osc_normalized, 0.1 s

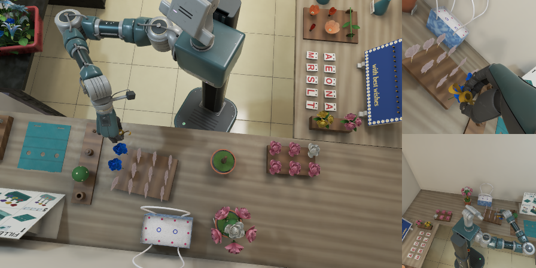R 444 -154 244, -1 0 -100, 86 51 -1, 13, tips 15 32 124, 23 62 125, 6 59 125, -10 42 56, -22 41 51. Base. Camera 495 241 1238, -19 -11 -97, -49 87 0

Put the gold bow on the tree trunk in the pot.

[-0.029, 0.134, 0.053, 0.003, 0.004, 0.020, 0.99, 0.000, 0.000, 0.000, 0.000, 0.000, 0.000, 0.000, 0.000, 0.000, 0.000, 0.000, 0.000, 0.000, 0.000, 0.000, 0.000, 0.000, 0.000]
